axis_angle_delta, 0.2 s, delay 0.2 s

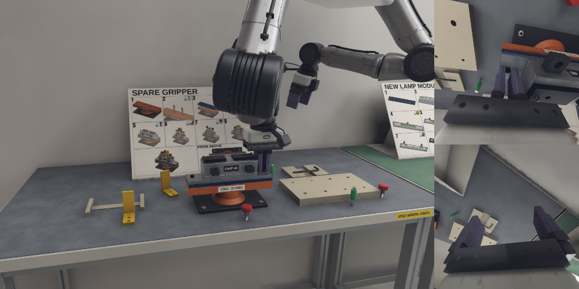R 189 -233 209, 23 0 -97, 0 -100 0, 94. L 136 133 89, -1 0 -100, 69 72 0, 9. Base. Camera -242 880 392, 55 -78 -28, -82 -58 0

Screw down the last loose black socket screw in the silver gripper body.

right position: 0.0 0.0 0.0
left position: -0.2 -0.2 0.0; rotation: 0.00 0.00 -1.00 14.0; gripper: 0.0
